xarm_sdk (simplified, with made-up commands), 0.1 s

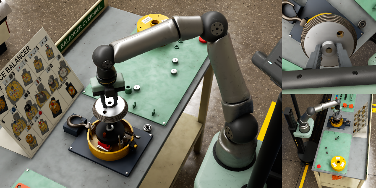R 494 133 1132, 0 -1 -100, -77 -63 1, 30. Camera -28 951 2236, 29 -60 -74, -91 -42 -1
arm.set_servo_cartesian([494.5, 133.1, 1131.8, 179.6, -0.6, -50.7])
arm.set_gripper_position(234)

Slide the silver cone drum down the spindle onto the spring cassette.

arm.set_servo_cartesian([487.0, 159.3, 1121.8, 180.0, 0.0, -49.9])
arm.set_gripper_position(0)
